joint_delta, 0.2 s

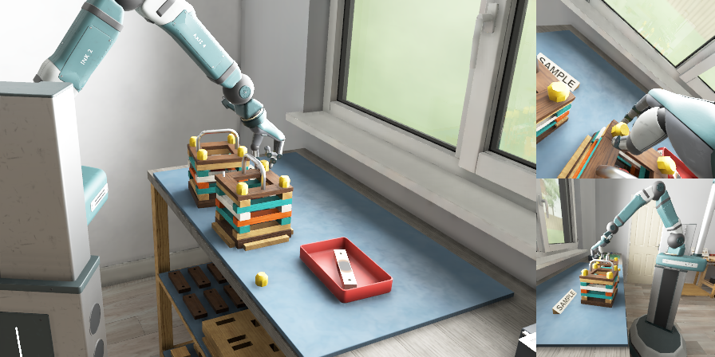R joints 57 27 110 11 7, 372 -451 174, 1 13 -99, 45 -89 -11, 12, tips 14 27 125, 15 64 125, 7 44 72. Torso joints 663. Base. Camera -1036 -507 714, 92 3 -38, 4 -100 3

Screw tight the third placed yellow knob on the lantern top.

R514486549432737500t501498500i500503500m500500502 B500500500
